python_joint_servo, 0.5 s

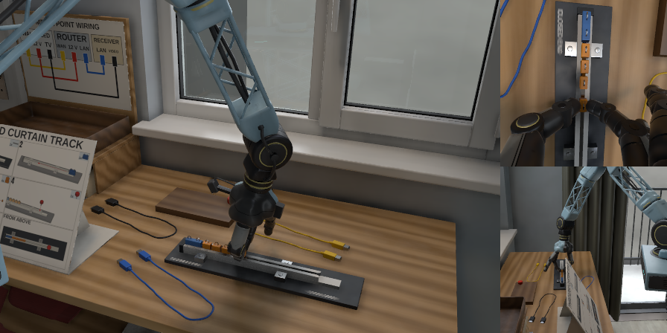R joints 34 44 7 109 14 33 -54, 622 -238 55, 4 22 -97, 97 21 8, 6, tips 0 -16 175, 30 99 175, 0 13 177, -30 96 176. Torso joints 525. Camera -115 -736 666, 76 50 -42, 55 -83 1
arm.servo_j([0.589, 0.772, 0.116, 1.895, 0.249, 0.569, -0.940])
arm.gripper.move(0.006)
arm.move_thumb(0.000, -0.016, 0.175)
arm.move_index(0.030, 0.099, 0.175)
arm.move_middle(0.000, 0.013, 0.177)
arm.move_ring(-0.030, 0.096, 0.176)
torso.move(0.525)

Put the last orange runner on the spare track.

arm.servo_j([0.580, 0.764, 0.123, 1.917, 0.254, 0.558, -0.932])
arm.gripper.move(0.000)
arm.move_thumb(0.000, -0.006, 0.171)
arm.move_middle(0.000, -0.003, 0.170)
arm.move_ring(-0.030, 0.095, 0.176)
